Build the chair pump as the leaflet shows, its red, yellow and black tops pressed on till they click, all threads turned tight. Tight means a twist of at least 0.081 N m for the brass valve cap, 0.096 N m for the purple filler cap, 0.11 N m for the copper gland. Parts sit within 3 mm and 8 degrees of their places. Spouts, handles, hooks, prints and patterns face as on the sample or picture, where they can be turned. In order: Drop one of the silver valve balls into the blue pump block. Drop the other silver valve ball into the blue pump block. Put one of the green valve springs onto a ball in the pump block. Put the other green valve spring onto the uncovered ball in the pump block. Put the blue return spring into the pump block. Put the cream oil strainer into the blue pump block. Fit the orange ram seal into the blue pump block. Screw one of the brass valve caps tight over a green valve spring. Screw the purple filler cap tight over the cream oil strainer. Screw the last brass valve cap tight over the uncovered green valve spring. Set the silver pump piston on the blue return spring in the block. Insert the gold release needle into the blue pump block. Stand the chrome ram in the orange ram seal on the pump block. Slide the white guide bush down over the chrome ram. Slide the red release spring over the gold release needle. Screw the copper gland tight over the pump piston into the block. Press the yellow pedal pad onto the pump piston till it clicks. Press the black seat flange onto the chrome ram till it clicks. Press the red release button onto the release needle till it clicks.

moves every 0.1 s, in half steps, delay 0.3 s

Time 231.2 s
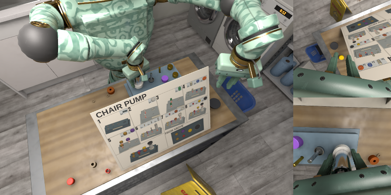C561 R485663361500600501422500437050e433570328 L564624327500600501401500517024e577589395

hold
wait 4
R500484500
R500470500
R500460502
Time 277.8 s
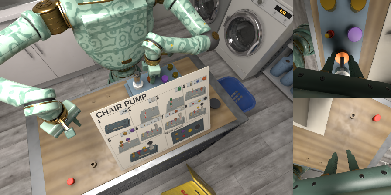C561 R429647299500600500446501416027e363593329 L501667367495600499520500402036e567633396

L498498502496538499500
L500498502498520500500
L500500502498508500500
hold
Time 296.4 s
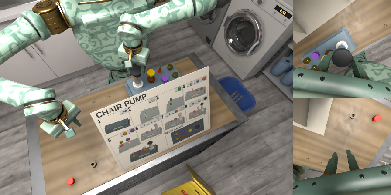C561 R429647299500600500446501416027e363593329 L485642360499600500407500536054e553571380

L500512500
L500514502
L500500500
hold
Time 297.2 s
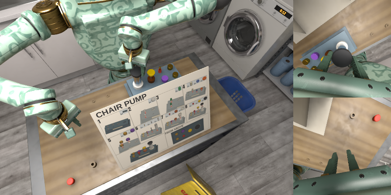C561 R429648299500600500446501416027e363593329 L485643360499600500407500536054e553572380

hold
L500498502
L499496504
L498500502
L498502502
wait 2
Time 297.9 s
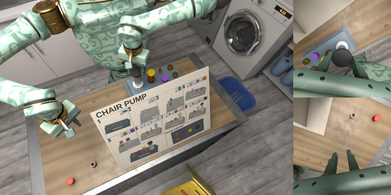C561 R429648299500600500446501416027e363593329 L485643360499600499407500536054e553572380

L500502502502500500512
hold
L500502500500500500500
hold
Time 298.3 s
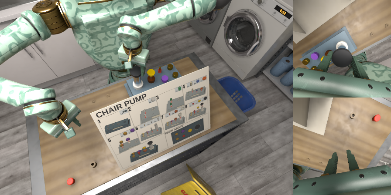C561 R429647299501600500446501416027e363593329 L485643360500600499407500536054e553572380

L500498502
L500498502
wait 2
R497506483500508500500 L500488502
R492514460500520500500 L500474500
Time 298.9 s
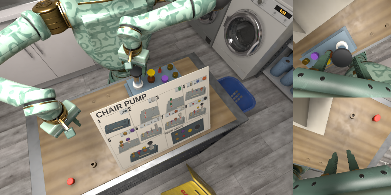C561 R429647299501600500446501416027e363593329 L485644360500600500407500536066e553572380

R490524438500536500500 L499468496
R486530423500552500515 L496468487
R485532415498562500500 L487476466
R484534410498568500500 L478486446
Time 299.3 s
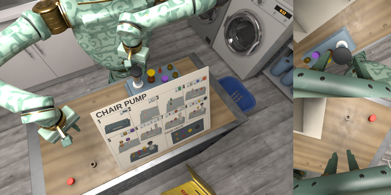C561 R428650293501600501437501422027e364594328 L485640360500600500407500536066e553570381

R482534408498570500500 L478492446
R482534410498570500500 L482494459
R485538417498564502500 L491496478500500500500
R487544429498554502500
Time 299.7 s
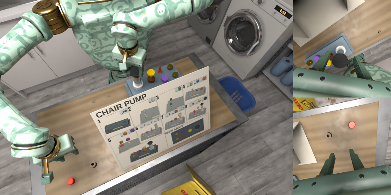C561 R425657273501600501408501460042e371596324 L482636351500600500407500536066e548568379

R493544454498538500500
R495536479498522500500
R497520493
hold
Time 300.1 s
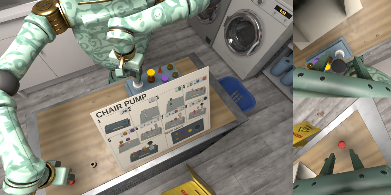C561 R422666256501600501400501503042e385601319 L480635347500600501407500536066e545569377

R500500500498500500500
R500498500
R500500502
R500514502
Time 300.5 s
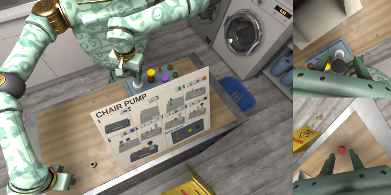C561 R421670255501600501400501510042e389604319 L480635347500600500407500536066e545569377

R500530500
R502532500
R502526502
R500512500
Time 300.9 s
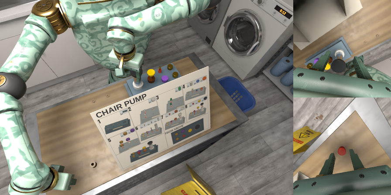C561 R421673255501600500400501510042e389605319 L480635347500600500407500536066e545569377

R500502500
hold
R500500502500500500472
hold
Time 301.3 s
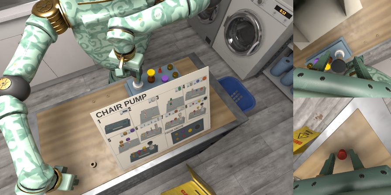C561 R421678255501600500400501510042e390608319 L480635347500600500407500536066e545569377

hold
hold
hold
hold
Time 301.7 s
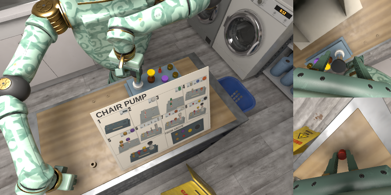C561 R422678255501600500400501510024e390608319 L480635347500600500407500536066e545569377

R500476502500498500500 L519498505500488500500
R502450502500492500500 L545498509498474500500
R503422505500484500500e486456500 L572498516498460500500
R502404511500478500500 L588500520498448500500
R505396519500474500500 L596502523496444499500
R508396528500470500500 L599502526498448500500
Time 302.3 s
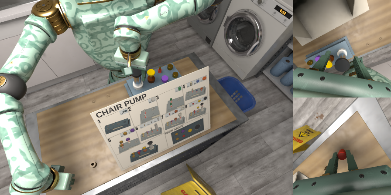C561 R422670255501600500400501505024e389605319 L487635348500600500403500523066e549567380

R510400540502466500500 L601502528498456500500
R514408551502464500500 L601504530498468498500
R518422564502464502500 L601504528500482498500e566522571
R522438576502464502500 L601504526500498498500e565532575
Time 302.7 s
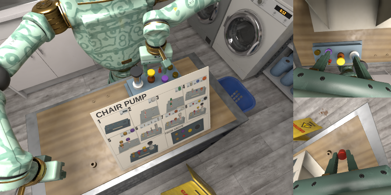C561 R423648260501600499401501484024e383594320 L508636353500600498402500482066e564564393

R527456585502462500500 L604500521502514498500
R528472590502462498500 L603494512502528498500
R528488594502464500500 L602484498502544498500
R530496594502464500500 L600474485504554499500
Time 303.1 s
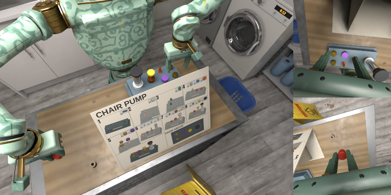C561 R427632274500600499410500457024e375586323 L531637359501600497404500473066e579568409

R532500592502462500500 L591466474504558499500
R534502590502462500500 L581462464502558498500
R540502591502464500500 L562466469502546498500
R544500592504464499500 L542476478502532498500
